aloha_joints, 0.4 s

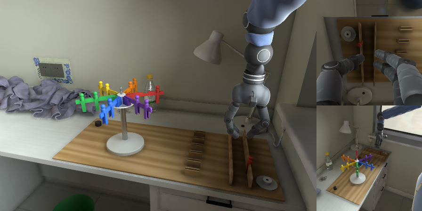R joints 110 73 -135 90 -63 6 21, 643 -722 163, 0 1 -100, 8 100 1, 24, tips 0 -24 176, 15 23 178, -15 22 178. Torso joints 849. Base. Camera -56 -614 558, 88 24 -41, 25 -97 -1
[1.913, 1.273, -2.365, 1.575, -1.101, 0.103, 0.368, 0.15, 0.000, -0.024, 0.176, 0.015, 0.023, 0.178, -0.015, 0.022, 0.178, 0.849, 0.000, 0.000, 0.000]

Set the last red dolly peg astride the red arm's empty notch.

[1.806, 1.286, -2.336, 1.514, -1.030, 0.083, 0.240, 0.16, 0.000, -0.024, 0.176, 0.015, 0.022, 0.178, -0.015, 0.022, 0.178, 0.850, 0.000, 0.000, 0.000]
